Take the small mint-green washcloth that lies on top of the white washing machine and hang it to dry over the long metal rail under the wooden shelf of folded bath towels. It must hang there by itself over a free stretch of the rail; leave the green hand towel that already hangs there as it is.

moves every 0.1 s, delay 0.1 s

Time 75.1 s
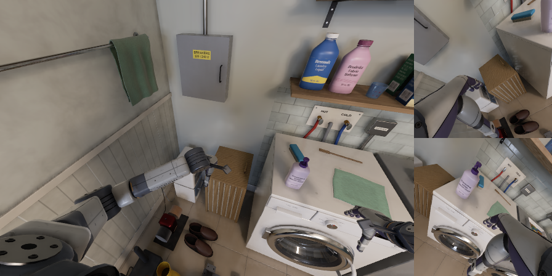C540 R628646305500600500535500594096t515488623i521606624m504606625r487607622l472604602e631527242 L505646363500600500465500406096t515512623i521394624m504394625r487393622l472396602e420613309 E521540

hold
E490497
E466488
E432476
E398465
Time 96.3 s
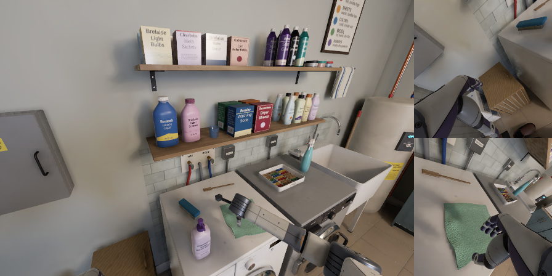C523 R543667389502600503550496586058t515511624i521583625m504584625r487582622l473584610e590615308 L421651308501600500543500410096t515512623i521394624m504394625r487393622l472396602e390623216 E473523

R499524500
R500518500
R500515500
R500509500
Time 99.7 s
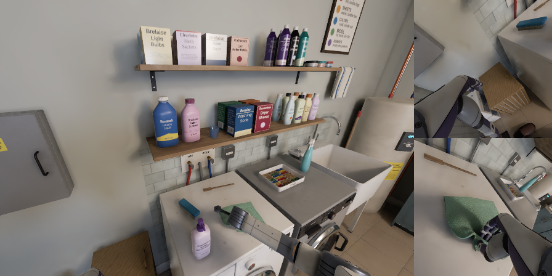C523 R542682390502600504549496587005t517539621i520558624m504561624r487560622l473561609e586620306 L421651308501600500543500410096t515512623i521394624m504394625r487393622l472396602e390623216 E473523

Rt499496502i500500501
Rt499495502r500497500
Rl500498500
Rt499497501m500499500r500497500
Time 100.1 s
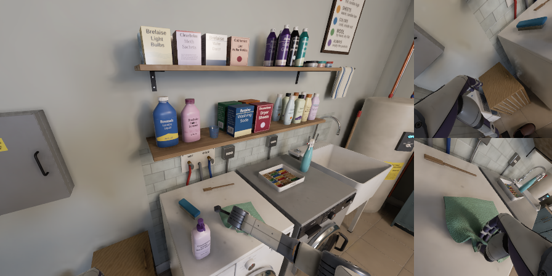C523 R542682390502600504549496587008t516536623i520557625m504560624r487556622l473558609e586620306 L421651308501600500543500410096t515512623i521394624m504394625r487393622l472396602e390623216 E473523

Rt500507498i500495499m500496500l500498500
Rt502519493i500489496m500493498
Rt503529486i499483493m501490496
Rt503529486m501491496r500498500l500499500
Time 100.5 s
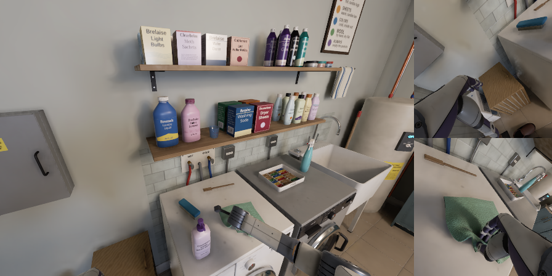C523 R542682390502600504549496587003t516538622i521556624m504556624r487555622l473556609e586620306 L421651308501600500543500410096t515512623i521394624m504394625r487393622l472396602e390623216 E473523

Ri500483493r500497500l500498500
Ri501483493m500492497
Rt504528486i500482492m500491497r501497499l500498500
Rt502529485i497482492r501496499l500498500
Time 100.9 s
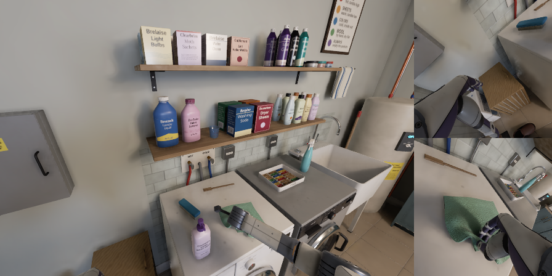C523 R542682390502600504549496587001t517539622i523555625m505555624r487554623l473554609e586620306 L421651308501600500543500410096t515512623i521394624m504394625r487393622l472396602e390623216 E473523

Rm500491496
Rt501530485m500491496r500496499
Ri491484493m500490496l500499500
hold
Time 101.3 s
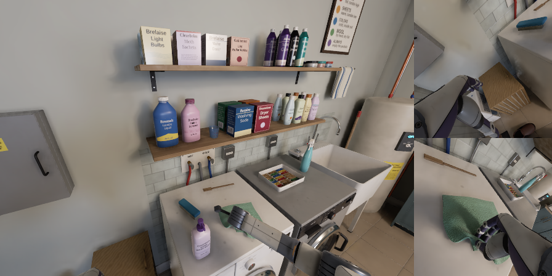C523 R542682390502600504549496587001t520538623i529554624m504555624r487553623l473552609e586620306 L421651308501600500543500410096t515512623i521394624m504394625r487393622l472396602e390623216 E473523

R500502499t501531484i494482492r500497499l500499500
R501494499t502530485i501479491l500499500
R501485500
R500475501m502491496l500499500
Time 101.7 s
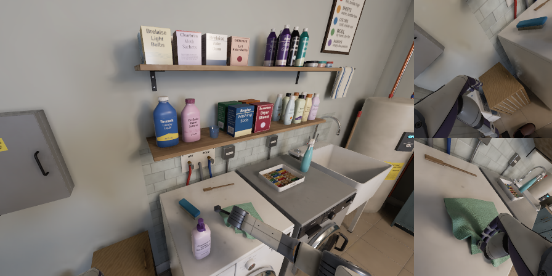C523 R542681389502600503549496587000t518540622i517556625m503553624r487549621l473551609e586620306 L421651308501600500543500410096t515512623i521394624m504394625r487393622l472396602e390623216 E473523

R499468500i498478491r500498500l500499500
R498462499501498500500t499531484m501490496
R496458499502496500500l500499500
R494452498504493501500i498478490l500499500e516482505
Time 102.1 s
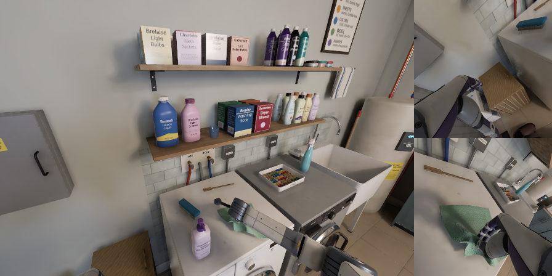C523 R542666389502600504548495588000t521539623i521555626m504552625r487548622l473550609e591615308 L421651308501600500543500410096t515512623i521394624m504394625r487393622l472396602e390623215 E473523

R493447497505491501500t500533483m501490495r501499500
R492445496506490501500i498477490l500499500
R491445496506489501500
R489445496506488502500
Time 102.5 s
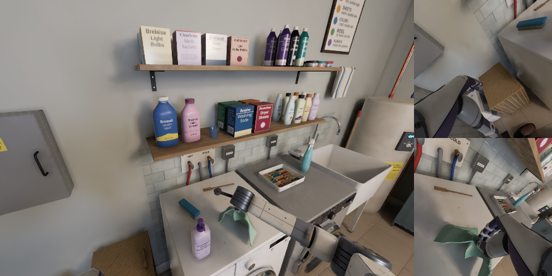C523 R539648388500599511538490592000t520540623i520556626m504552625r488547622l473549609e596609309 L421651308501600500543500410096t515512623i521394624m504394625r487393622l472396602e390623215 E473523

R488446495507488502500m500489495
R485446494508487502500e512480504
R483449493508485502500e511480504
R481452492509484502500t499534482i497476489e510482503
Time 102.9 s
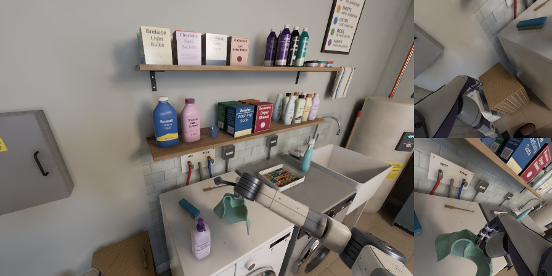C523 R533623386494597522520480596000t521539624i522555627m503552625r488547622l473549609e602600311 L421651308501600500543500410096t515512623i521394624m504394625r487393622l472396602e390623215 E473523

R480458491509484502500
R479461491510483502500
R479464492510483503500
R479468491510483503500
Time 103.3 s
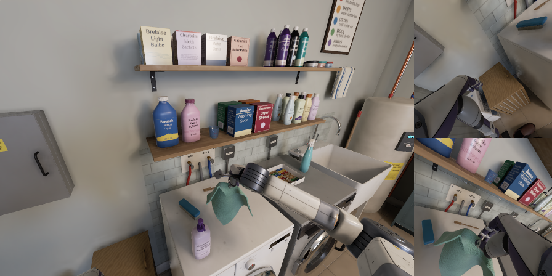C523 R524605383485593532498467594000t521540623i520556627m503551625r488547622l473549609e605595311 L421651308501600500543500410096t515512623i521394624m504394625r487393622l472396602e390623215 E473523

R479470491509484502500
R478473491509484502500
R478474492510483503500
R478477492510483503500
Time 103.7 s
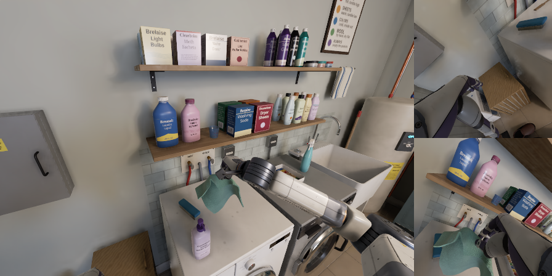C523 R516594380476589539480456588000t521540623i520556627m503551625r488547622l473549609e606593312 L421651308501600500543500410096t515512623i521394624m504394625r487393622l472396602e390623215 E473523

R479479491509484502500
R478479491509484502500
R477480491510483502500
R477481491510483503500
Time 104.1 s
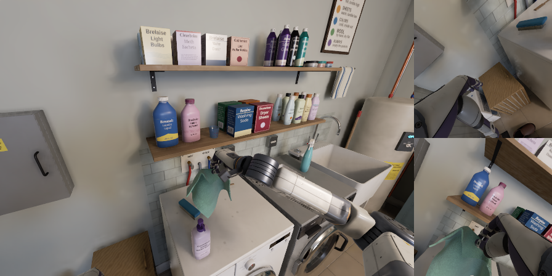C523 R505584376462581544460443572000t521541623i520556627m503551625r488547622l473549609e606591312 L421651308501600500543500410096t515512623i521394624m504394625r487393622l472396602e390623215 E473523

R478482492509484503500
R478482492509484502500
R479483493509486502500
R484487494507489502500
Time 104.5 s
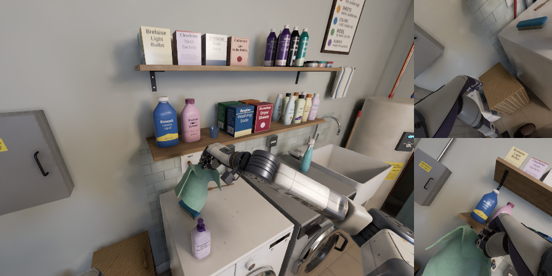C523 R496576373450574544448433553000t522541623i520556627m503551625r488547622l473549609e605590314 L421651308501600500543500410096t515512623i521394624m504394625r487393622l472396602e390623215 E473523

R489491496504492502500
R495495498502496501500
hold
hold
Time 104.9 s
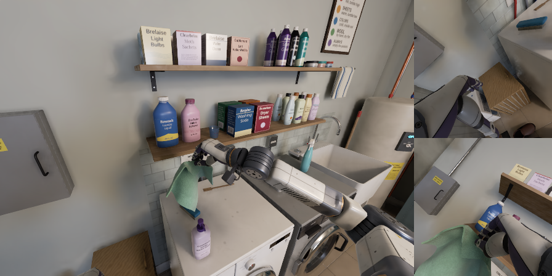C523 R492573371444571543445429544000t522541623i520557627m503551625r488547622l473549609e604589315 L421651308501600500543500410096t515512623i521394624m504394625r487393622l472396602e390623215 E473523

hold
hold
hold
B500500501
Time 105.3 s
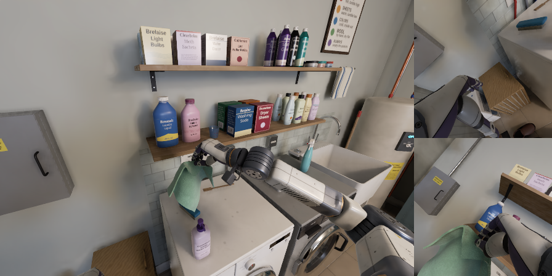C523 R492573371444571543445429544000t522541623i520557627m503551625r488547622l473549609e604589315 L421651308501600500543500410096t515512623i521394624m504394625r487393622l472396602e390623215 E473523

B499500505
B497500512
B496500521
B494500529
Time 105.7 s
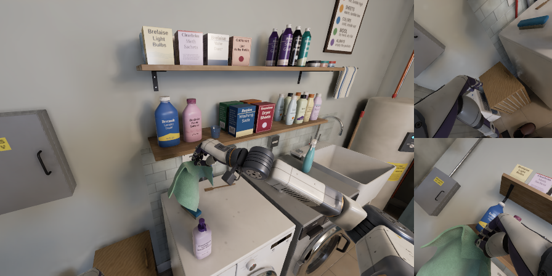C523 R492573371444571543445429544000t522541623i520557627m503551625r488547622l473549609e604589315 L421651308501600500543500410096t515512623i521394624m504394625r487393622l472396602e390623215 E473523

B493500537
B491501544
B489501551
B487501557
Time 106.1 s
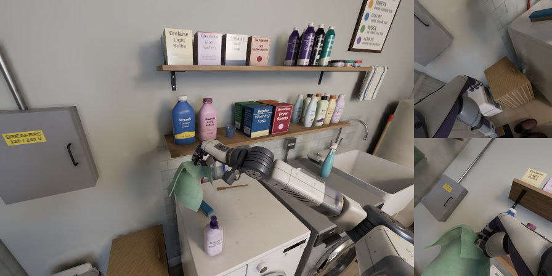C523 R492573371444571543445429544000t522541623i520557627m503551625r488547622l473549609e602589317 L421651308501600500543500410096t515512623i521394624m504394625r487393622l472396602e391623212 E473523

B486502564
B485504569
B484505573
B482505577
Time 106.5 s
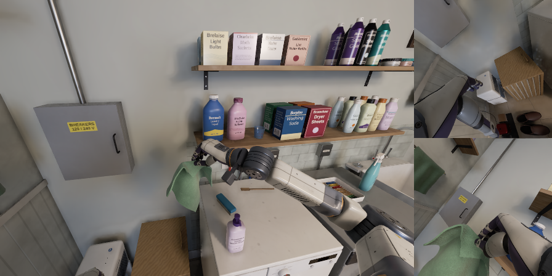C523 R492573371444571543445429544000t522541623i520557627m503550625r488547622l473549609e601589317 L421651308501600500543500410096t515512623i521394624m504394625r487393622l472396602e390623211 E473523

B482506580
B482508583
B482510586
B482511587
